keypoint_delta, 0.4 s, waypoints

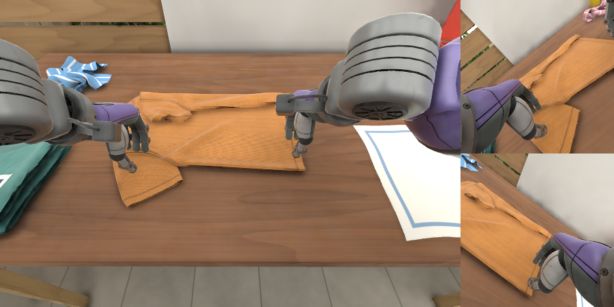R 121 292 284, 0 100 0, 0 0 100, 30, tips 15 24 124, 21 69 126, 4 69 125, -13 70 122. L -169 296 255, 0 100 0, -9 0 -100, 32, tips 15 -23 124, 21 -70 125, 4 -70 125, -13 -71 122. Base. Head 0 49. Camera 349, 0 75 66, 100 0 0

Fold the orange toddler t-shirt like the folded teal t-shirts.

R500500500t500500500i500500500m500500500r500499500 L497509478501499503500499494t500500500i500500500m500500500r500500500 B500500500
